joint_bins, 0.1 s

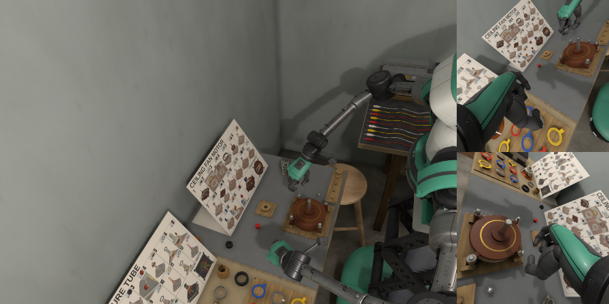R joints 65 41 -92 96 66 -36 2, 463 -47 110, 0 1 -100, 55 84 1, 12, tips 17 28 106, 18 66 108, 6 43 73, -10 41 62, -22 40 56. L joints 73 88 -95 109 107 -36 -26, 401 319 189, -11 -14 -98, -82 58 1, 31, tips 16 -15 107, 16 -78 108, 6 -44 75, -10 -40 66, -22 -39 59. Torso joints 360. Base. Camera 238 837 1235, 37 -62 -70, -91 -39 -13

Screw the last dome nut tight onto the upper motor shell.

121 139 127 135 120 134 133 33 128 128 128 128 128 128 128 128 128 128 128 128 128 128 128 128 128 128 128 128 128 128 84 128 128 128 128 128 128 128 128 128 128 128 128 128 128 128 128 128 128 128
